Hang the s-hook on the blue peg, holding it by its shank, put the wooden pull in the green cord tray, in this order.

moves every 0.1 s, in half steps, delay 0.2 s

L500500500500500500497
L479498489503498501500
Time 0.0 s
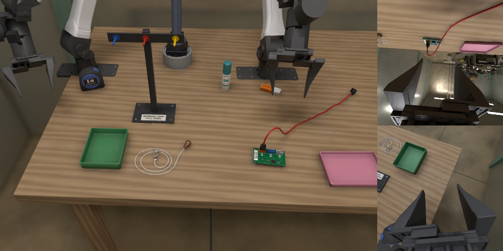C546 R403632411527572436413490451075 L563633407488569429597492476075

L449494473505496502491
L418490459507494506500
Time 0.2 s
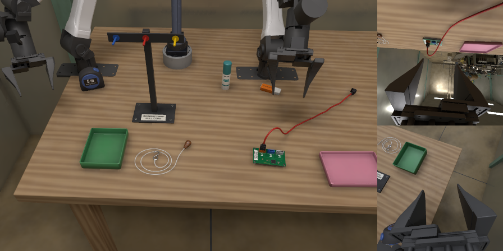C546 R403632411527572436413490451075 L563633407488569429597492476072

L400488451507492506491
L391496450509490507500
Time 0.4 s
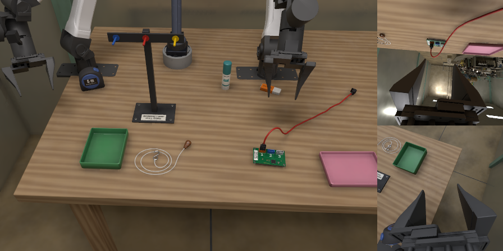C546 R403632411527572437413490451075 L557634405488572431597494476063

L384504450511490506491
L386512454513490506500
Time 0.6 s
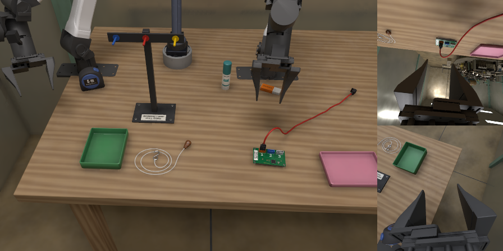C546 R403632411527572436413490451075 L547633401488574434598496479054

L389516457514490503491
L389518457514490503500
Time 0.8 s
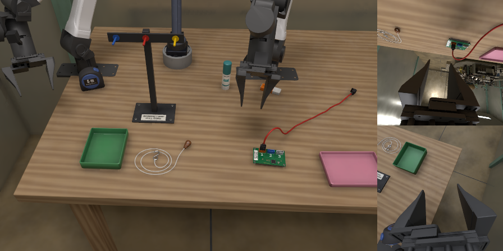C546 R403632411527572436413490451075 L534635396489578439598500482045

L388520455516490502492
L386524456516490502500
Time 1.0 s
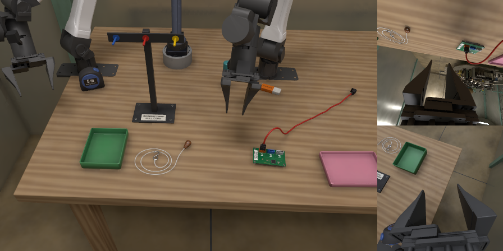C546 R403632411527572436413490451075 L526636393489580441599502485036

L387528458516490502500
L387532464518492502500
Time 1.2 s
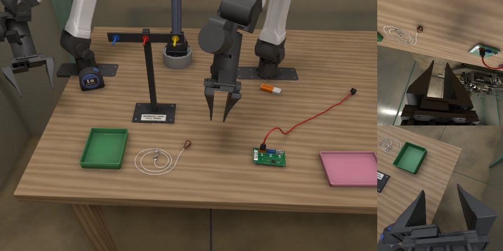C546 R403632411527572437413490451075 L515638388490583445599504488028

L387536469522492500500
L392542471521492498500
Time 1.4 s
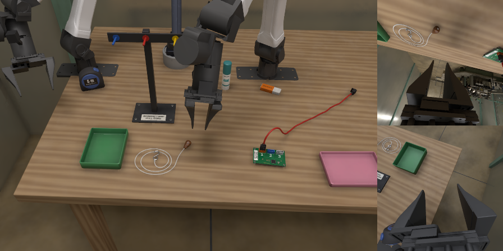C546 R403632411527572437413490451075 L504640384490585449599506491028

L401546476519492499500
L424550487516494498500
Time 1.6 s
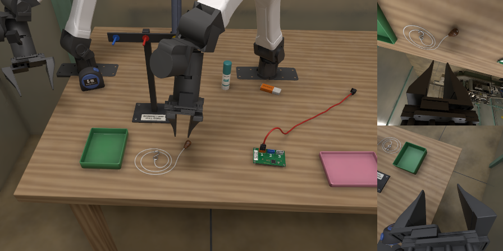C546 R403632411527572437413490451075 L493643381491588454600507494028

L447552495512496498500
L466550500510498498500
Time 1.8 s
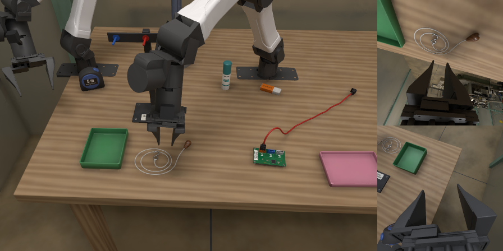C546 R403632411527572436413490451075 L483647378493591459600507498028

L482542505
L491528505
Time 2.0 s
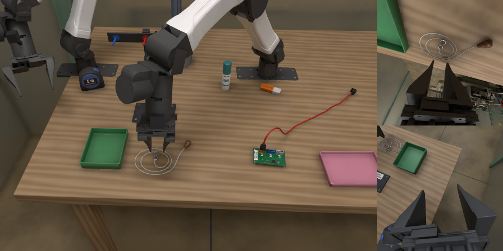C546 R403632411527572436413490451075 L480651377494592460600506499028

hold
hold
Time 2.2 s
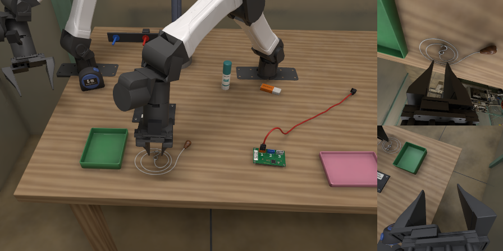C546 R403632411527572437413490451075 L479653377494592462600506499028

L497518508
hold
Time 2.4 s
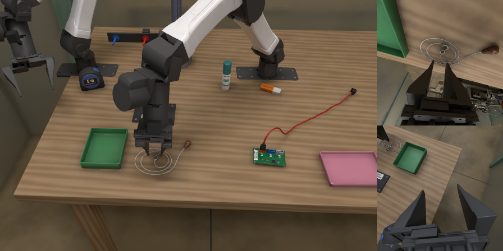C546 R403632411527572437413490451075 L479653377494592461600506499028

hold
L495530515507500497496
L495542519510502494500
L495544521512502493500
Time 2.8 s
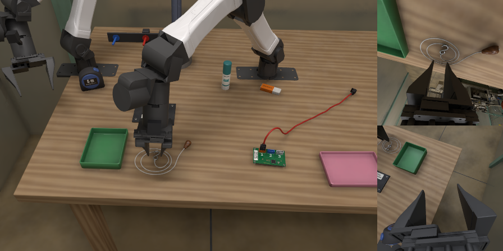C546 R403632411527572436413490451075 L479653377494592461600506499026

L496534519
L492520512506500498500
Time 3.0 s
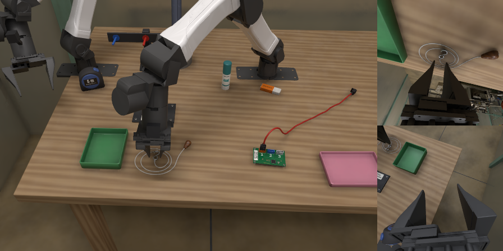C546 R403632411527572437413490451075 L479658379496594465600503498024

L491518510
hold
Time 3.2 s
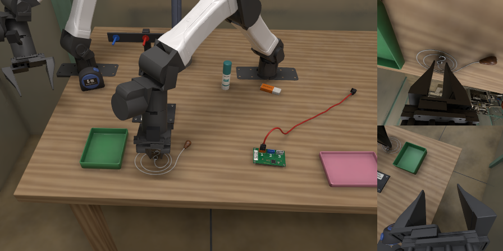C546 R403632411527572436413490451075 L479659379497594465600503499024

hold
hold
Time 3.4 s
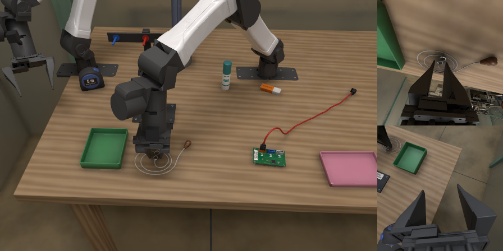C546 R403632411527572436413490451075 L479659380497594465600503499024

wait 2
L495518508506500498497
hold
L493516509504500500497
hold
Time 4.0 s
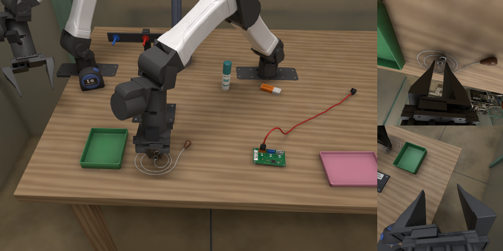C546 R403632411527572437413490451075 L479659380497594466600502499023

L495518508504502499497
L495518508
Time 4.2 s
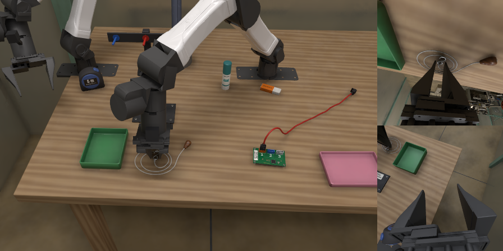C546 R403632411527572437413490451075 L479659380497594466600502499020

L493516509504500500497
hold
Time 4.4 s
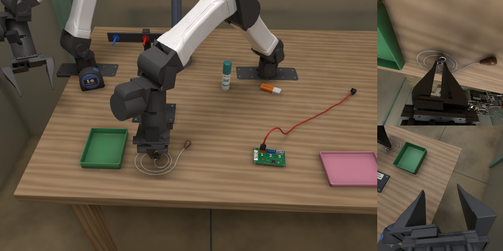C546 R403632411527572436413490451075 L479659380497594466600502498017

L495518508504502499497
hold
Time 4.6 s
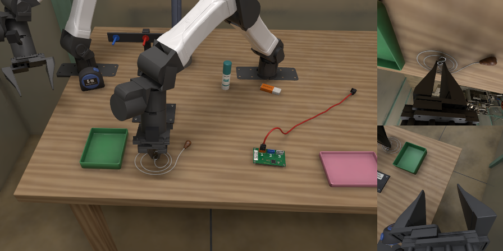C546 R403632411527572437413490451075 L479659380497594466600502499014

L494516507504502500497
hold
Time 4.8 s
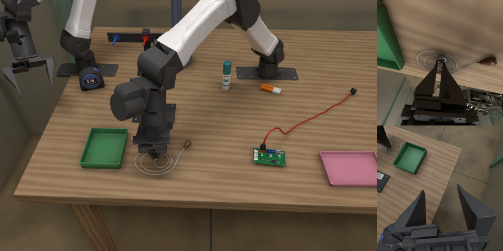C546 R403632411527572436413490451075 L479659380497594466600502499011

L497522510504502499497
hold
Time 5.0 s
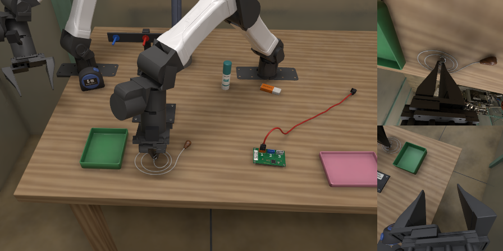C546 R403632411527572437413490451075 L478658379496594466600503499006

L509530512506500493500
hold
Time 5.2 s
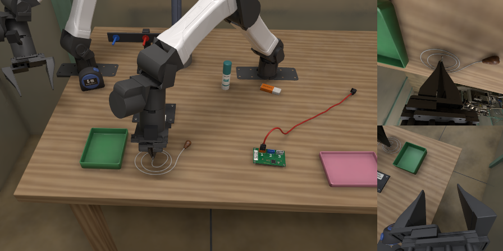C546 R403632411527572436413490451075 L477658379495594465600505498002

hold
L502500510514484503500
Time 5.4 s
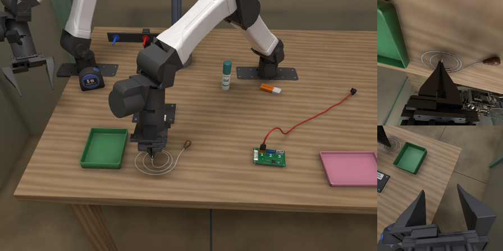C546 R403632411527572437413490451075 L477658380495594465600505498002

L495476510524468512500
L485458517529460519500
L482450515526460524500
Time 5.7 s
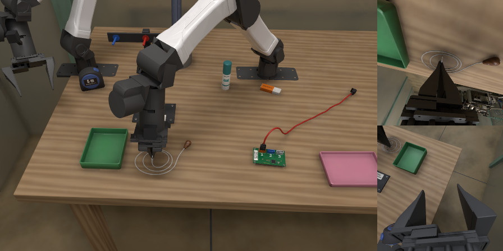C546 R403632411527572436413490451075 L477657380495594467600506501002

L479434517523462527500
L477416518523464532500
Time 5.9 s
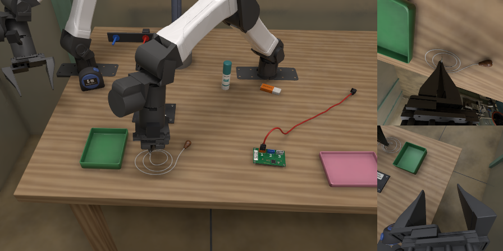C546 R403632411527572436413490451075 L475652382492597477598512518002

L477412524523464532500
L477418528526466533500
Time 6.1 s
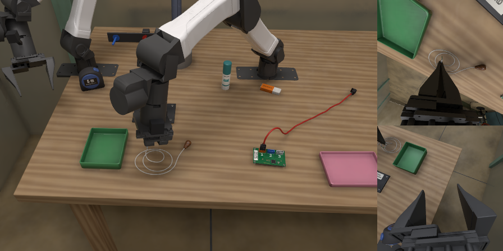C546 R403632411527572437413490451075 L474649384488598483594517528002

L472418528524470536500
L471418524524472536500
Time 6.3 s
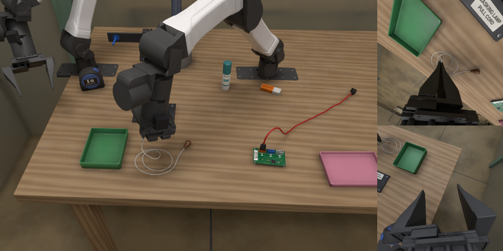C546 R403632411527572437413490451075 L472643386481598490589521541002

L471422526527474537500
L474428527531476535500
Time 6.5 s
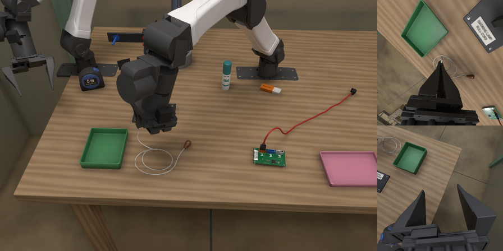C546 R403632411527572437413490451075 L469637389471596496581527552002

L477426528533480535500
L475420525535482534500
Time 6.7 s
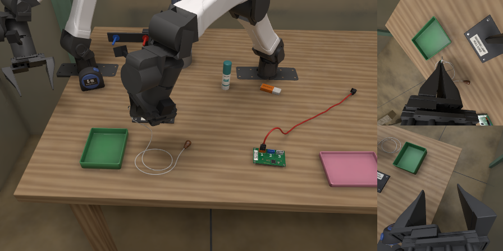C546 R403632411527572437413490451075 L466630391460592501573531561002

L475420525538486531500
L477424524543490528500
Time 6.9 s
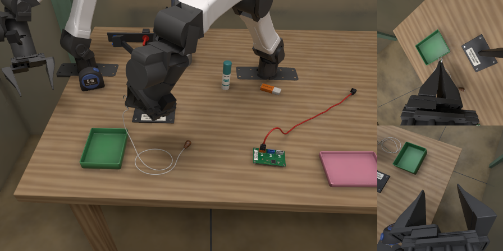C546 R403632411527572436413490451075 L463623395448585511564530571002

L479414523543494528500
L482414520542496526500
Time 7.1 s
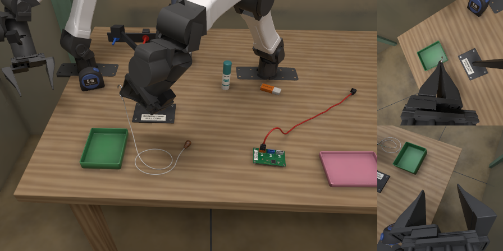C546 R403632411527572437413490451075 L460617398441578520558524578002

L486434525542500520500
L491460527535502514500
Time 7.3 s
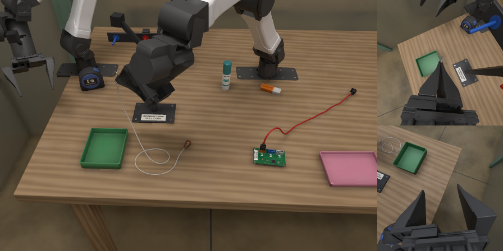C546 R403632411527572436413490451075 L458608400433568529555519581002

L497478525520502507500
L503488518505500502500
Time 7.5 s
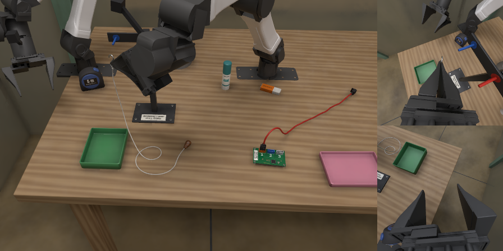C546 R403632411527572437413490451075 L457601404429560538555513583002

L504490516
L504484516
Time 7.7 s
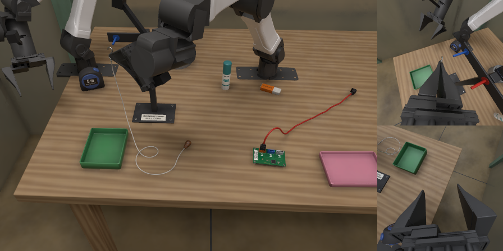C546 R403632411527572437413490451075 L457600405428557541555510583002

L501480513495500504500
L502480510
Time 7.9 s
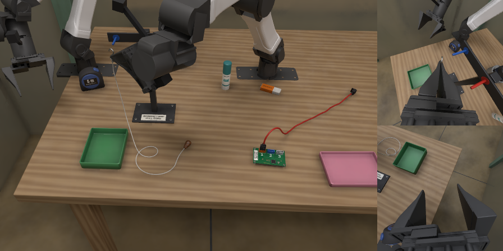C546 R403632411527572436413490451075 L457601406429557541555508583002

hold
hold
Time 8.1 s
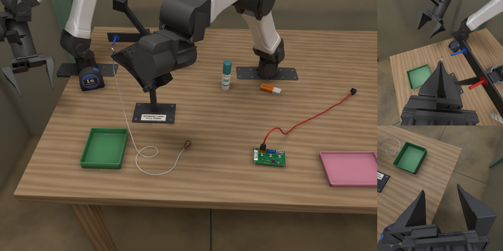C546 R403632411527572437413490451075 L457600406428557541555510583002

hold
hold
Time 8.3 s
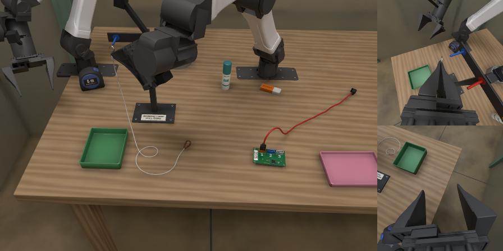C546 R403632411527572436413490451075 L458600406428556540555510583002

L498486518502502506500
L498482529505502509500
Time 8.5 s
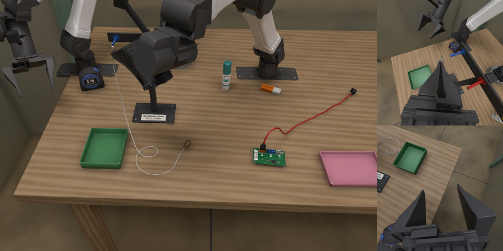C546 R403632411527572436413490451075 L458600406428557540555510583002

L499486526
L499488520500500504500
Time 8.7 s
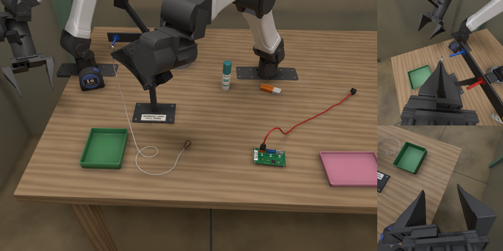C546 R403632411527572437413490451075 L458600407428556541555510583002

hold
hold
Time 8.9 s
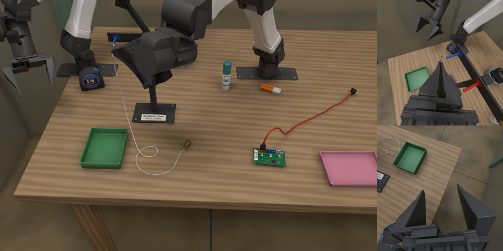C546 R403632411527572437413490451075 L457600409427554543555509583002

L500488506
hold
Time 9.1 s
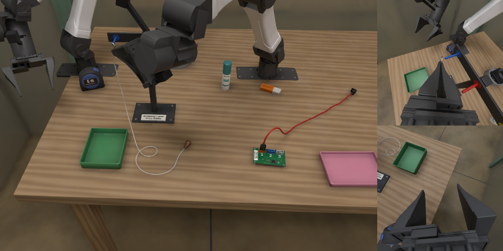C546 R403632411527572436413490451075 L457600410427554542555509583002

hold
L500488511
L501488514
L500488517498500501500
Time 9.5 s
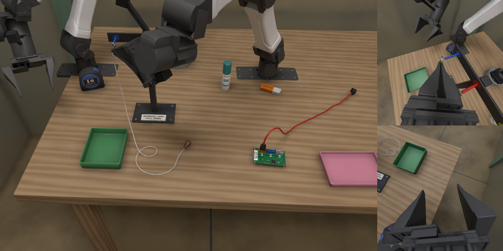C546 R403632411527572437413490451075 L457600410427554542555509583002

L501488519
L501490519
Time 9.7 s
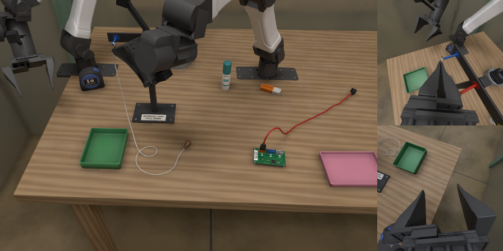C546 R403632411527572437413490451075 L457600411427554542555509583002

L502494516
L501494514
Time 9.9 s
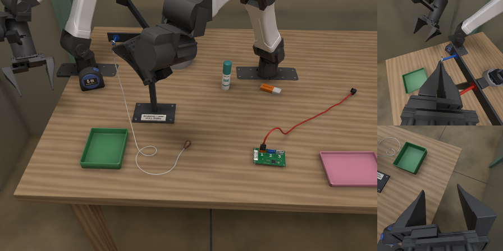C546 R403632411527572437413490451075 L457600412427554543555508583002

L501494513
L501494513
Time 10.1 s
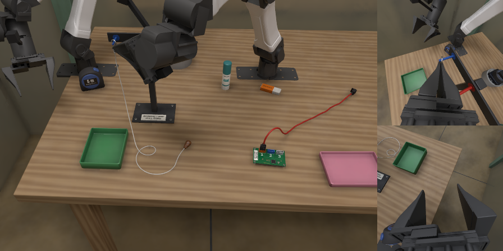C546 R403632411527572436413490451075 L458600413427553543555509583002

L500494511
hold
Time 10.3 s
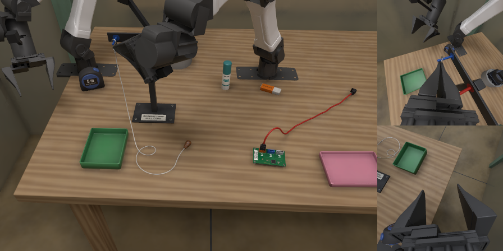C546 R403632411527572437413490451075 L458600414427553543555508583002

hold
L502492506
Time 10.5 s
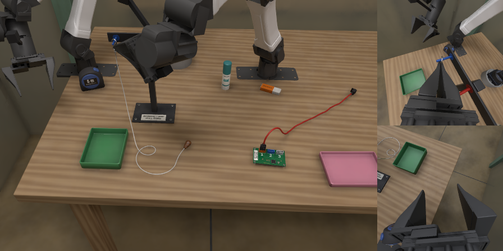C546 R403632411527572437413490451075 L457600414427553543555508583002

hold
L500494504
L499504503494500496500
L500514500492500490511
L500512500494500490500
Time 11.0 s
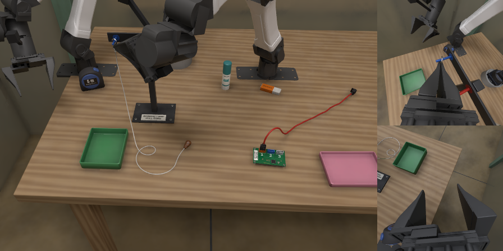C546 R403632411527572437413490451075 L457600414427553543555509583002

L503506501
L506504500
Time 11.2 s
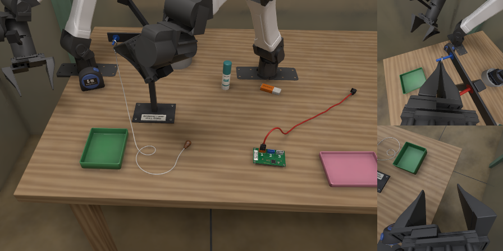C546 R403632411527572437413490451075 L457601414428556541555509583009

L512498491502500499500
L514486486499498503500
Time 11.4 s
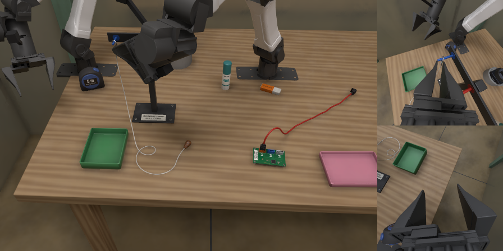C546 R403632411527572436413490451075 L458601413429558540554510583013

L516476475498494505515
L515492456501492504500
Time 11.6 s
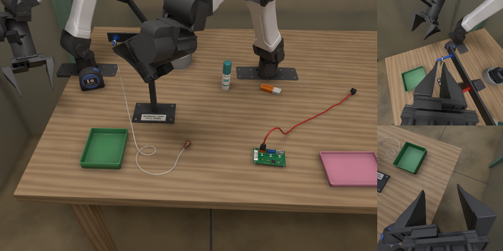C546 R403632411527572436413490451075 L459600413428557540554510583013

L512512442507494502500
L506518455
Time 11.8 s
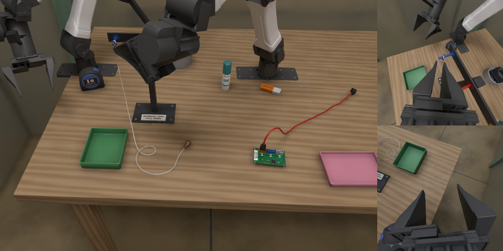C546 R403632411527572436413490451075 L459600411427557538553511584026

L502512478
L502504495504500500500
